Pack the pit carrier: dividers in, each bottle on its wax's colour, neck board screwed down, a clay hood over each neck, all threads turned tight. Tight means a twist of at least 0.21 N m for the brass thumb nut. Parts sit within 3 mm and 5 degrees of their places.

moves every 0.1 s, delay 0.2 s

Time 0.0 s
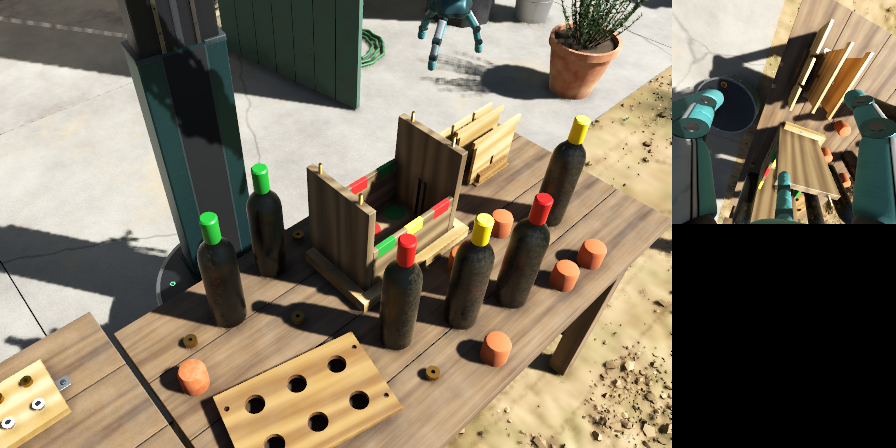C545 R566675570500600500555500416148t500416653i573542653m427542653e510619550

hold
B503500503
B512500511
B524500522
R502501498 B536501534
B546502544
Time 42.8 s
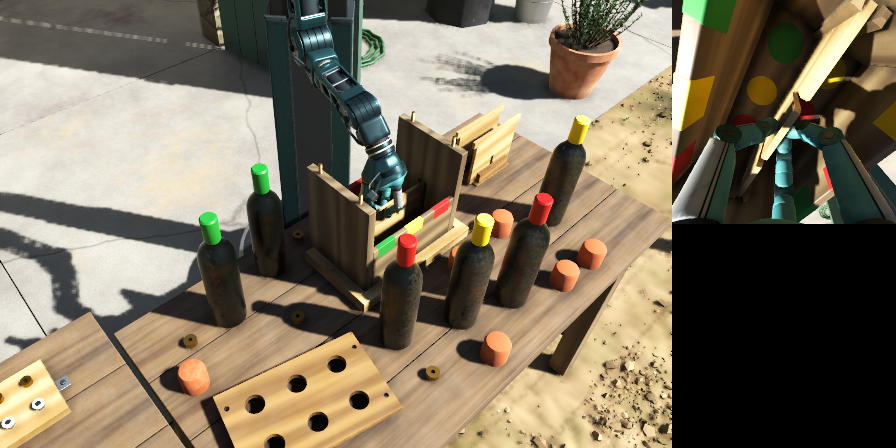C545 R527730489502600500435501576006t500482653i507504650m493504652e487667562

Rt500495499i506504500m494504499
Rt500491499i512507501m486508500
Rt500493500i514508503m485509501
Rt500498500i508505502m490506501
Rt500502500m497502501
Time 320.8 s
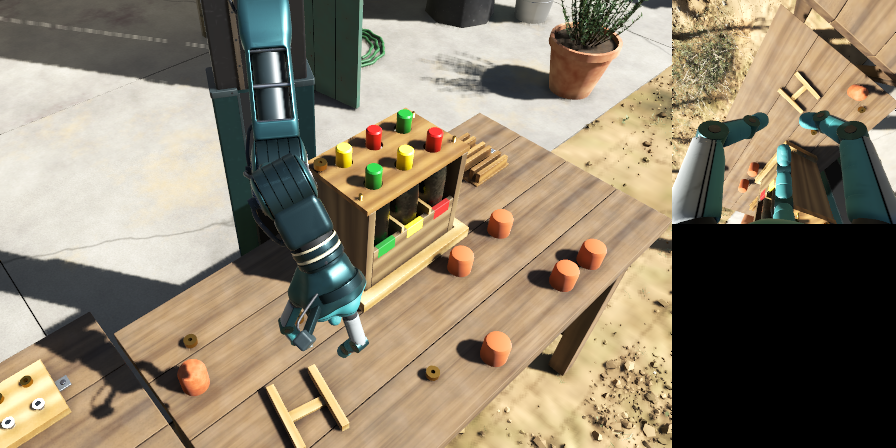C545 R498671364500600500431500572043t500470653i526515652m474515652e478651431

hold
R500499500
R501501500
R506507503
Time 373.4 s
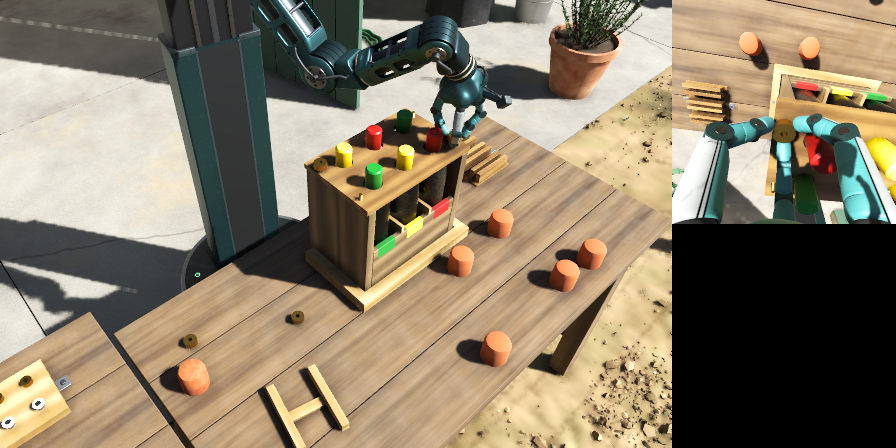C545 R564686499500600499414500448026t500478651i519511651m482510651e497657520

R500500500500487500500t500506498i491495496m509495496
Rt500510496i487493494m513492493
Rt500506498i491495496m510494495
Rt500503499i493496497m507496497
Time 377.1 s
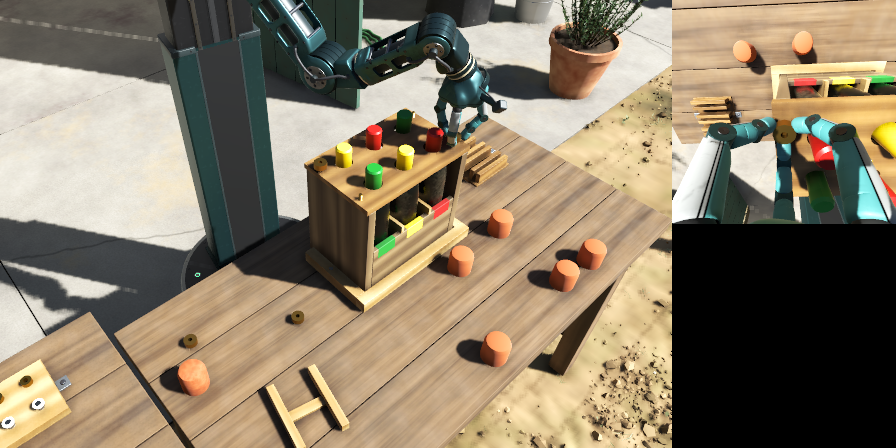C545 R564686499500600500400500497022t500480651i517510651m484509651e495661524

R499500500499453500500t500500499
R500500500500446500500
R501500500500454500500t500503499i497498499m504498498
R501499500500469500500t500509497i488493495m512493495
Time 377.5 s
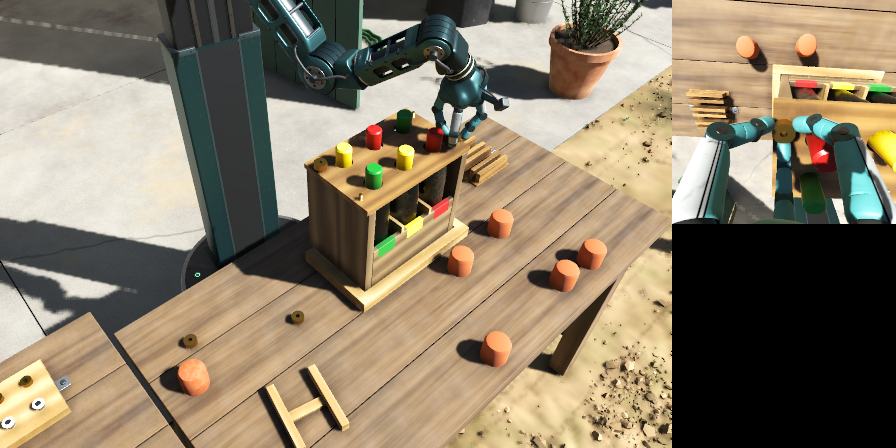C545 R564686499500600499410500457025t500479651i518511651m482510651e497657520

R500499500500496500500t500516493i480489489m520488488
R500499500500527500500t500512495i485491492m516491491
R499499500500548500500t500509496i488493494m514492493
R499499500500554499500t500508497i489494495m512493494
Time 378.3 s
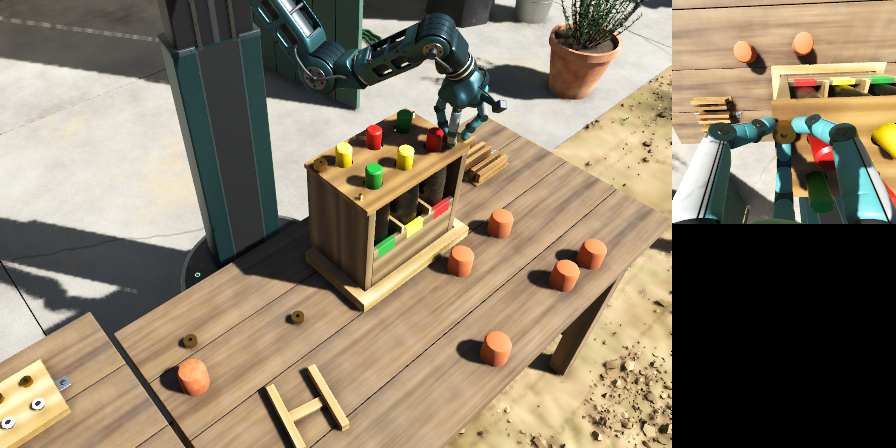C545 R564686499500600500400500496022t500480651i517510651m484509651e495661524

R499500500500453501500
R500500499500446500500
R501500499500453500500t500502499i497498499m503498499
R501500500500469499500t500508497i490494495m510494495
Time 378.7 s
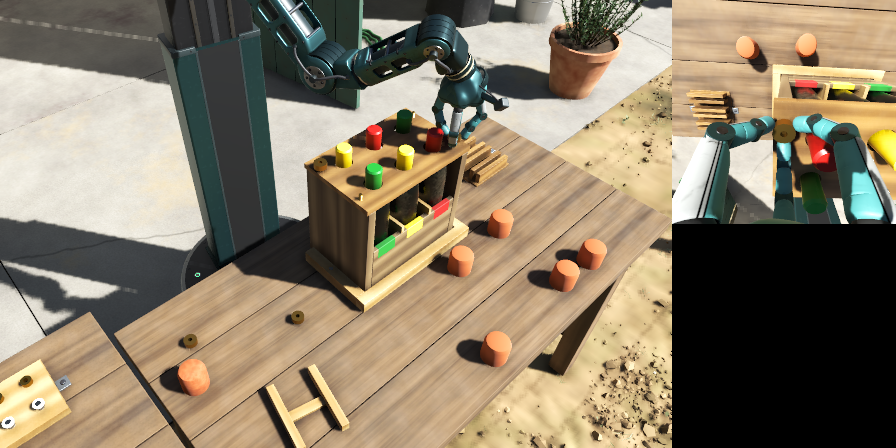C545 R564686499499600500410499457025t500479651i519511651m482510651e497657519

R500499501500496500500t500513494i483490491m517490491
R499499500500527500500t500509496i488493494m513492493
R499499500500548500500t500508497i489494495m512493494
R499499501500555500500i489494495m513493494
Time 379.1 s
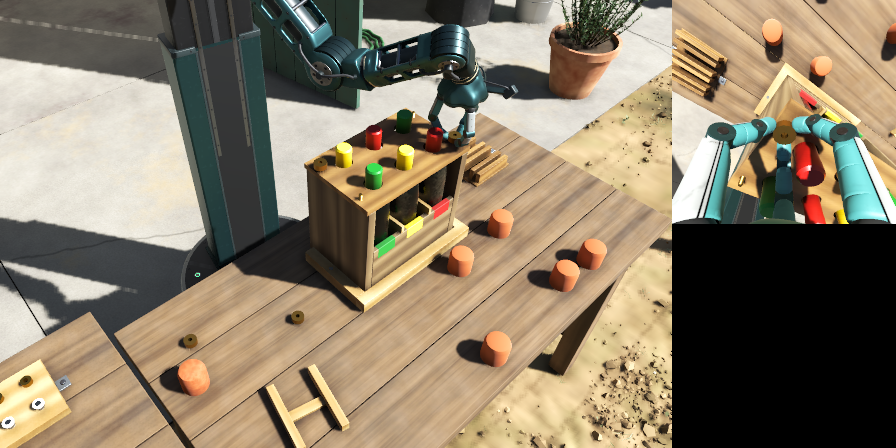C545 R564686499500600500425500434021t500481651i517510651m484510651e498656519

R499499501500547499500t500504498i494497497m506496497
R500499501500531499500t500500499i499500500m500500501
R499499501500505500500t500499500i501500500m499500500
R500499501500474500500
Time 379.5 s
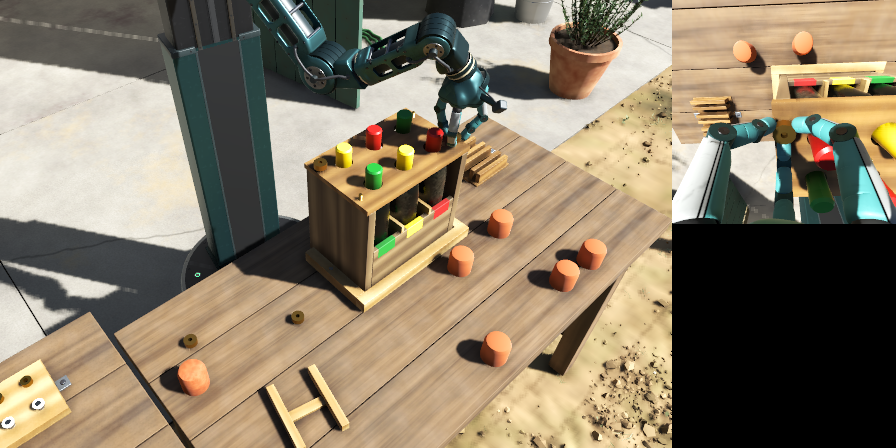C545 R564686499500600500400500496022t500481651i517510651m483510651e495661524

R500500500500453500500
R500500499500446500500
R500500499500455500500t500502500i496498499m504498499
R501500500500472500500t500511495i485491492m516491492
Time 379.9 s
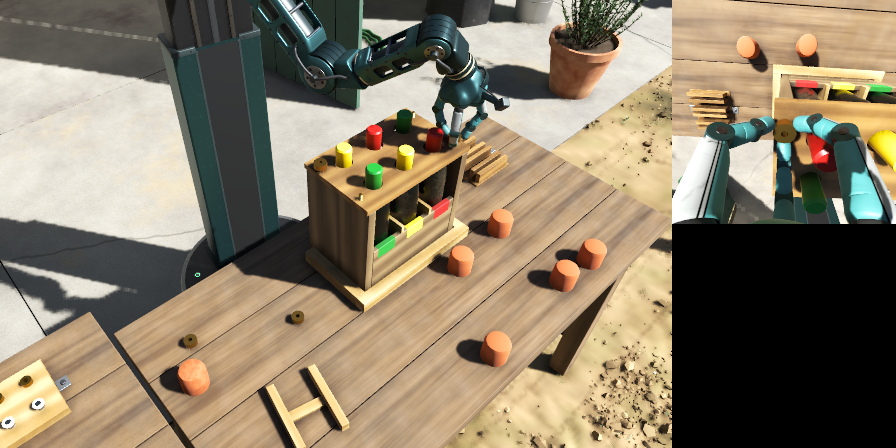C545 R564686499500600500410500456025t500479651i519511651m482510651e497657519

R500500500500488500500t500519490i475485484m525485484
Rt500516492i478488487m521488487
R500499501500509500500t500516492i478487486m522487486
R500499501500525500500t500518490i476486484m524486483
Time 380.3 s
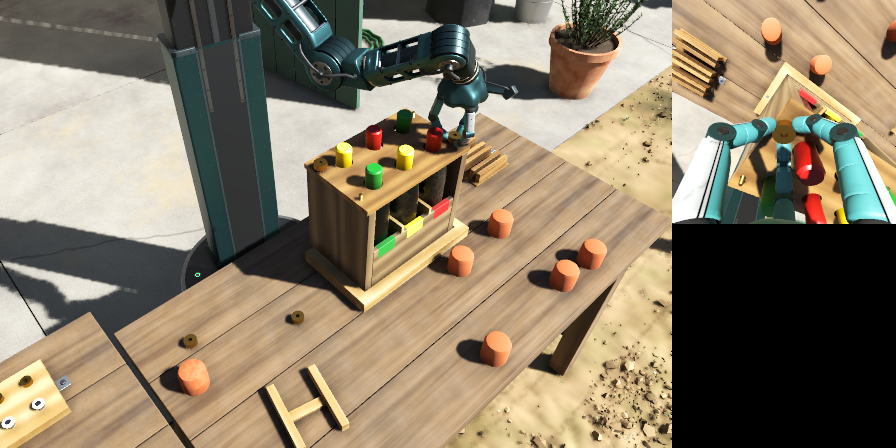C545 R564686499500600500431500428021t500481651i517510651m484509651e499654517

R500499501500537499500t500521489i473484482m527484481
R500499501500542499500
R501499501500534500500m526485482
R501499500500518500500t500521488i474485482
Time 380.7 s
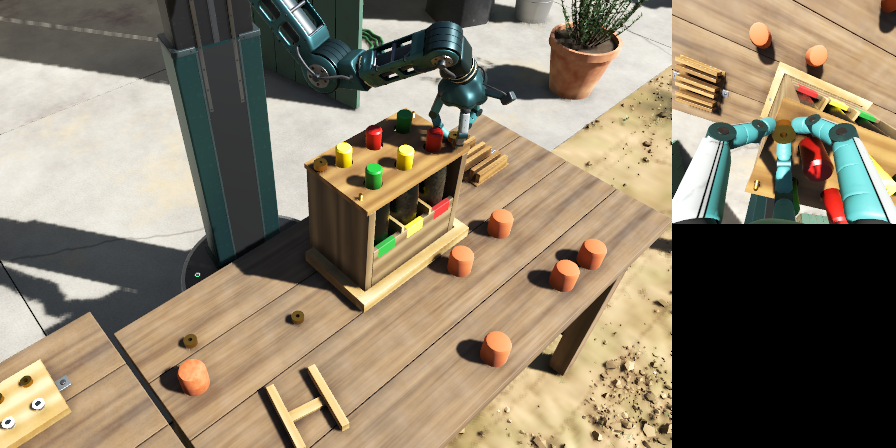C545 R564686499500600500409500459020t500481651i516509650m485509650e496659521

hold
hold
R502499500500512500500
R502499500500522500500
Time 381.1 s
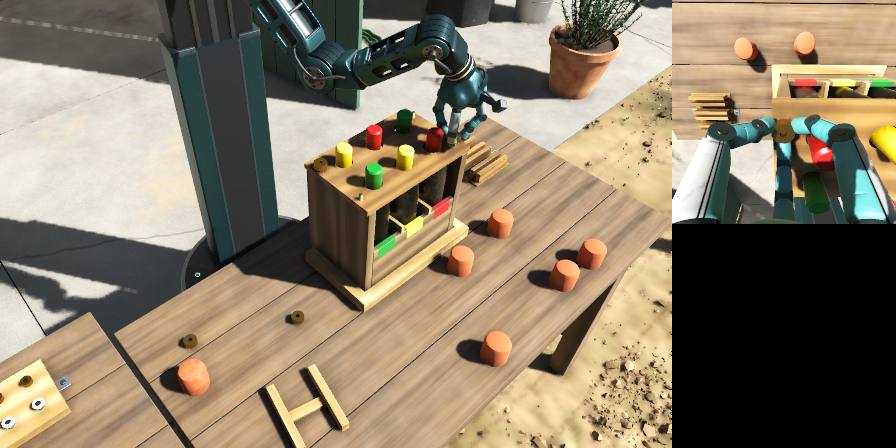C545 R564686499500600500402500480020t500481651i516509650m485508650e495660523

R502499500499518499500
hold
hold
Rt500517492i481488488m519488488
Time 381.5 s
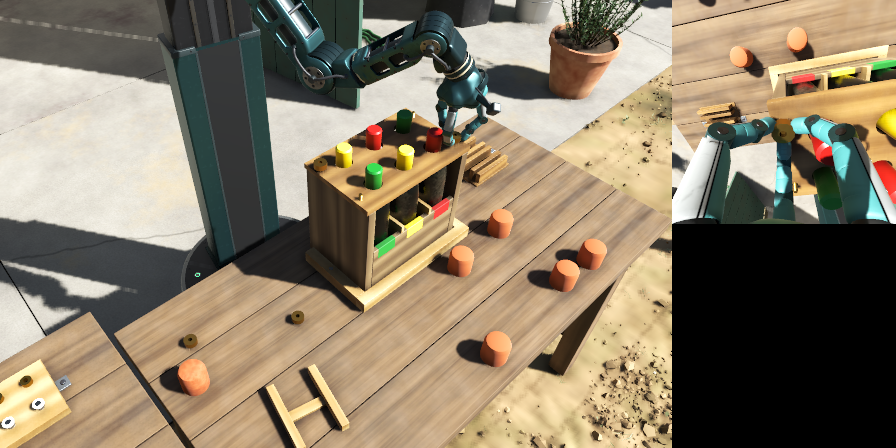C545 R564686499500600500400500500020t500480651i516509650m485508650e494661525

Rt500506498i493496497m507496497
R502499499500502500500t500499500i501500500m499500500
Rt500499500
Rt500499499i501500499m500500499
hold
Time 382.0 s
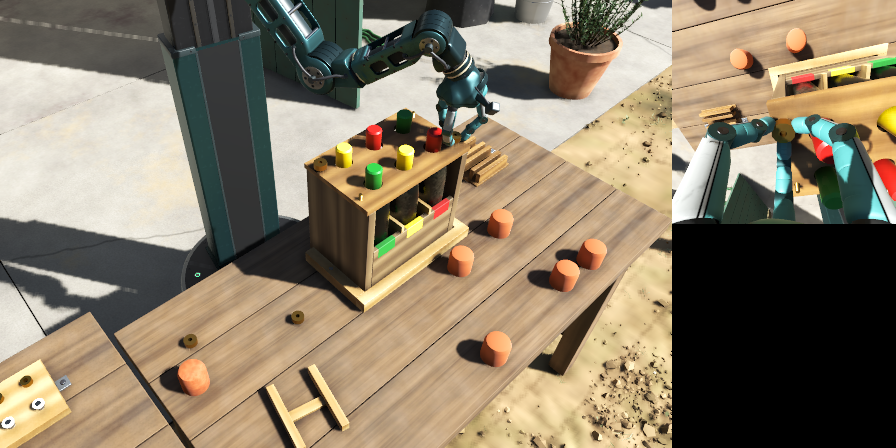C545 R564686499501600500400501501023t500479651i517510651m483510651e494661525

R500500500500497500500
R500500500500480501500
R500500500500461501500i499499500m502499499
R500500499500452500500m502499499
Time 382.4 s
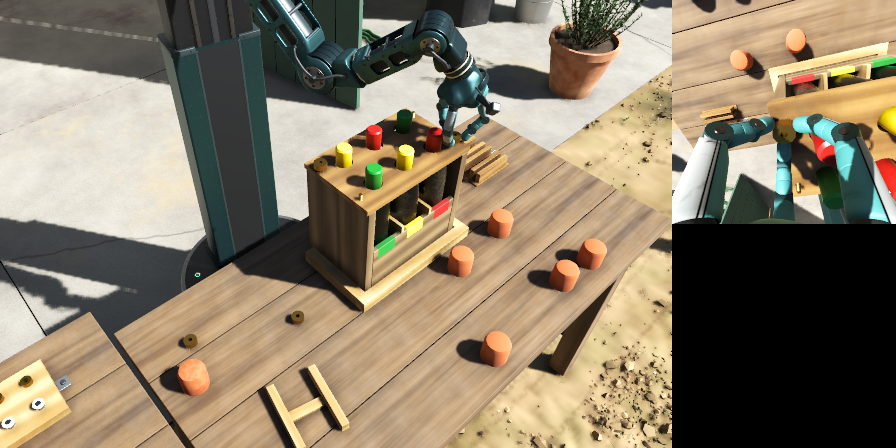C545 R564686499500600500400500497025t500479650i518511650m482510651e495660524

R501500500500453500500t500498502i503502502m497501502
R500500500500465500500t500501500i497498499m503498499
R500499500501479500500t500511496i485492493m515491493
R500500499501491500500t500520490i474485484m526485483
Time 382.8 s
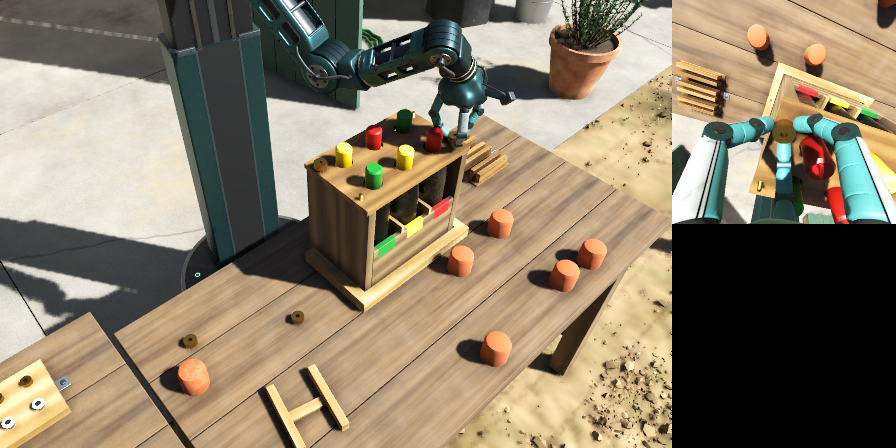C545 R564686499500600499423499437027t500477651i519511651m482510651e499655518

R501499499500500499500t500520489i473484481m527484480
R501499500500517500500t500518490m527485481
R501499500500533500500i474485482
R500499499500541500500t500517491
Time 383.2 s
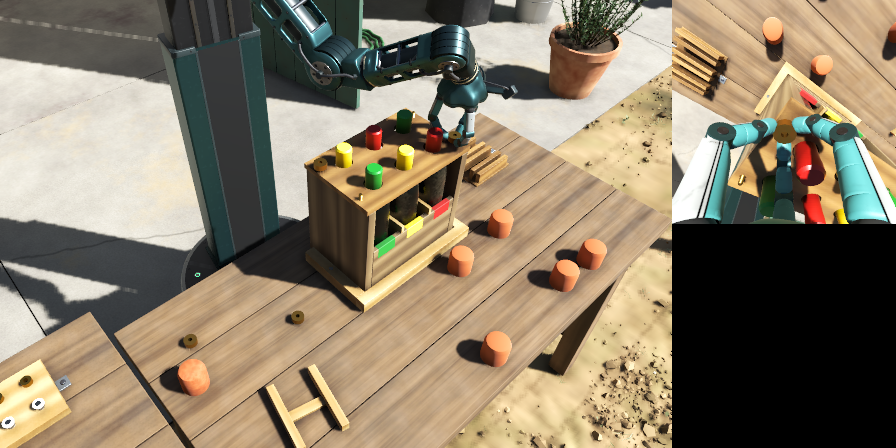C545 R564686499500600500429500430020t500482650i517510650m485509650e498655518

R500499499500540499500
R500499499499527499500m524486483
hold
Rm527485482
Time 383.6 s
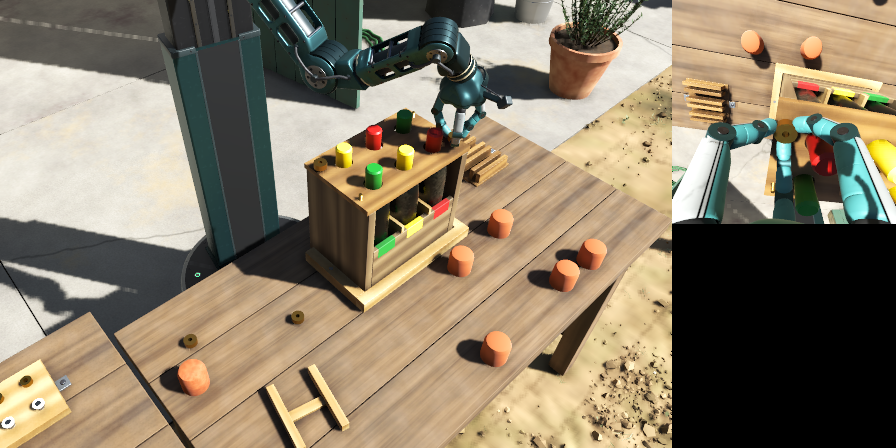C545 R564686499500600500403500476020t500482650i517510651m485509650e495660522

hold
R499499501500503500500
R499499501500513500500
R499499501500522500500
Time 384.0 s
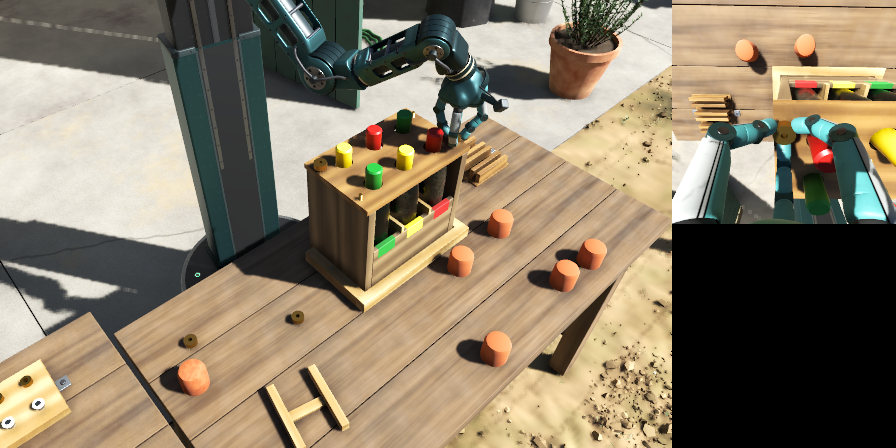C545 R564686499501600500402500480020t500482650i516509650m484509651e495660523

R499499501500517500500
R501499501500508500500t500519490i476487484m526485482
hold
hold
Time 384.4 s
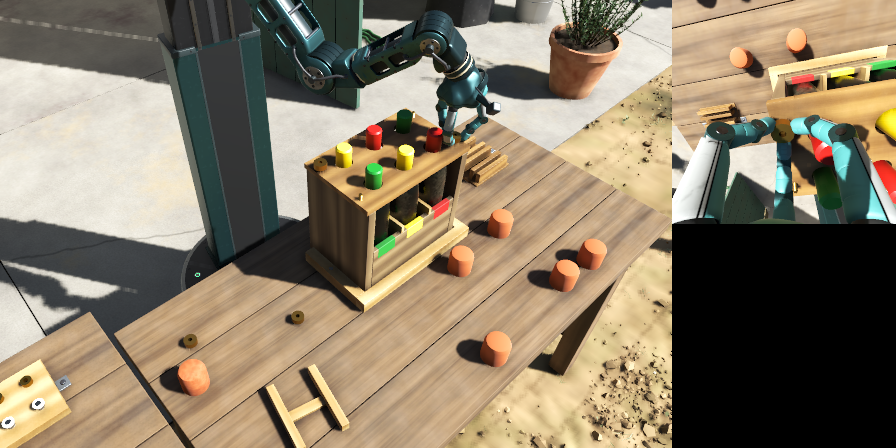C545 R563686499500600500400500500019t500480651i515509650m486508650e494661525

Rt500516492i482490489m519489488
Rt500505498i494496497m507496497
Rt500499500i501500500m499500500
Rt500499500
R502499500500500500500t500499500i501500500m499500500
